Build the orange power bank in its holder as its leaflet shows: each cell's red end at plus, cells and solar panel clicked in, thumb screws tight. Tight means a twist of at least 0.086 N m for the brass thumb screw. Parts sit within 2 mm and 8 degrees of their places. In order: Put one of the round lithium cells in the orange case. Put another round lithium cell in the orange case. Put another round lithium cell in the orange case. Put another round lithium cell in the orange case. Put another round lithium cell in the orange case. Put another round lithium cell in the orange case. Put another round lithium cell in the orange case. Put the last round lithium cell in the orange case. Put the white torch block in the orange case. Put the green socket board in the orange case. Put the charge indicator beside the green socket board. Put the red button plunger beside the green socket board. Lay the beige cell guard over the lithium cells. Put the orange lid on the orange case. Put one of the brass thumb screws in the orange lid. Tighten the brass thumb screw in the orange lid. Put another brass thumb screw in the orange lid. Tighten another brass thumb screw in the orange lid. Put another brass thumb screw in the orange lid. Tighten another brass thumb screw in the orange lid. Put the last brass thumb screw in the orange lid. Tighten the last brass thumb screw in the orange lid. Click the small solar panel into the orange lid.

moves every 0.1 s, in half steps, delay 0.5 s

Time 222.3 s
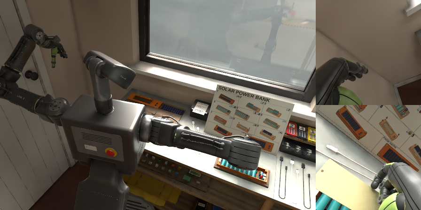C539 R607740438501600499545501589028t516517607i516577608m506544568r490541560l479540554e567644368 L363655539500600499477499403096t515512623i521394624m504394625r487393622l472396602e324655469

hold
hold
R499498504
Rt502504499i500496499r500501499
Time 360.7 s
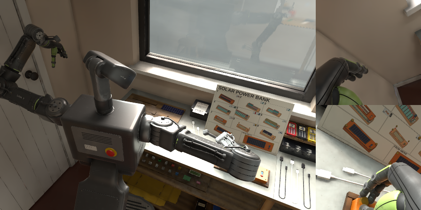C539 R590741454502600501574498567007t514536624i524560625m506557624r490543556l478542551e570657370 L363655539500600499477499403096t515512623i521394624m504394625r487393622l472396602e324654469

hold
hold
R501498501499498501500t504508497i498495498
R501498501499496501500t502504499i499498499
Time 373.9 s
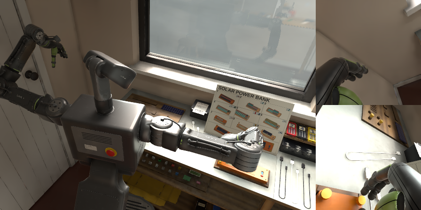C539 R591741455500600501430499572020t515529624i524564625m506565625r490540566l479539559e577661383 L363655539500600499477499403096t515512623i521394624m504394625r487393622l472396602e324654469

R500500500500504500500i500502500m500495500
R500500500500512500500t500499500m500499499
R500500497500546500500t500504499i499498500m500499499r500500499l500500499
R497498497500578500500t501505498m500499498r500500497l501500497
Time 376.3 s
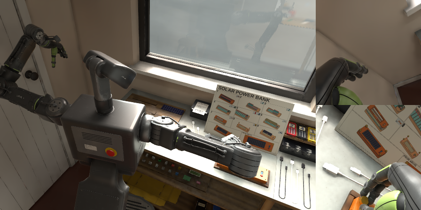C539 R590742453501600501552498585007t514536623i524561625m506555624r490543556l478541551e569654368 L363655539500600499477499403096t515512623i521394624m504394625r487393622l472396602e324654469

R499498504497600500500
R500498506497600500500t506509498
R500496506497600500500
R501496507499600499500t509509498
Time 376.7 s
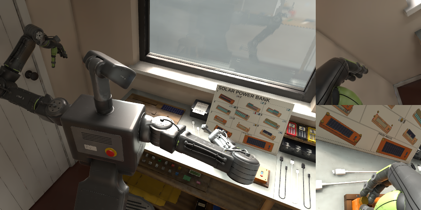C539 R590742454502600501592497539007t513536623i524560625m506555625r490543556l478541551e573662374 L363655539500600499477499403096t515512623i521394624m504394625r487393622l472396602e324654469

R503498508500600500500
R504498507499600501500t511509497m500499499
R504498507499576501500m500498499
R503498506499534501500
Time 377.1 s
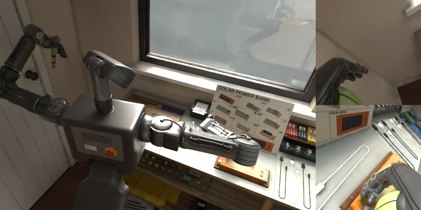C539 R590741453503600499594497467004t510537623i523559624m506553624r490543556l478541551e581663396 L363655539500600499477499403096t515512623i521394624m504394625r487393622l472396602e324654469

Ri499495499
R506498503500502500500t511507498
hold
hold
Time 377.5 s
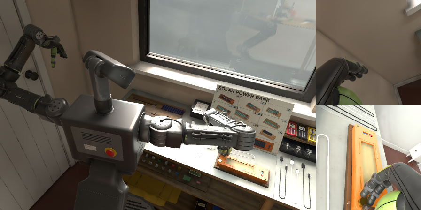C539 R590741454503600497553496415003t510538623i523560625m506553623r490543556l478541551e583664410 L362655539500600499477499403096t515512623i521394624m504394625r487393622l472396602e324654469

Rt510507498
Rt505503499i500498499
R506498503501498501500t500499500i500501500m500501500
R506498503501496501500t500498500i500503500m500503500
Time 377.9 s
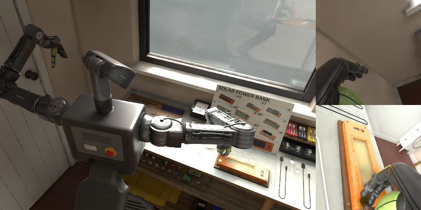C539 R590741454503600496550495413003t510538623i523560625m506552623r490543556l478541551e583664411 L362655539500600499477499403096t515512623i521394624m504394625r487393622l472396602e324654469

R503498503500488500500t501496500i500505500m500505500
R504498501500452500500
R504500499499410501500i500501500
R504498499499390501500i500499500m501503501
R501498499500388500500i500498500
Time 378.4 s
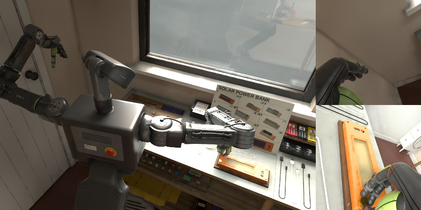C539 R590741454503600497551496414006t509536623i524561625m506553623r490543556l478541551e583664411 L362655539500600499477499403096t515512623i521394624m504394625r487393622l472396602e324654469

R500498497500388500500e469498386 Le499500501
R500498497500386500500
R499500499501386501500
R500500494500390500500
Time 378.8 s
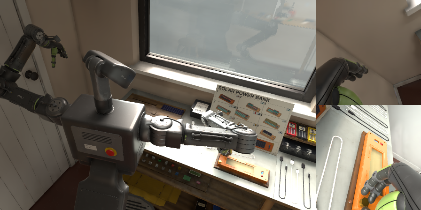C539 R590741454503600498589496454013t510533623i524564625m506558624r490543556l478541551e582663400 L363655540500600499477499403096t515512623i521394624m504394625r487393622l472396602e324654469

R501498496501398499500m500499499
R501498499501408501500
R503498500501426501500m500498499
R503498503503454500500
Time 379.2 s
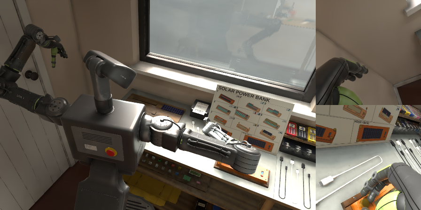C539 R590741454503600500593498536013t510533623i524563625m507559624r490543556l478541551e574662376 L363655539500600499477499403096t515512623i521394624m504394625r487393622l472396602e324654469

R501498504503472500500
R500498503500480500500m499499500e506480514
R500498500500482500500
R500498500500480500500e507476521
